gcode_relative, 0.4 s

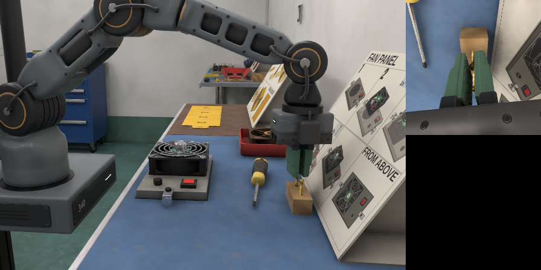R 620 -117 64, 0 0 -100, 98 18 0, 8. Base. Camera 503 -768 288, -8 97 -25, 100 9 1

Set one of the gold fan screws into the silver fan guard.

G91 G1 X0.2 Y0.7 Z9.6 A0.0 B0.0 C0.0 S0.0
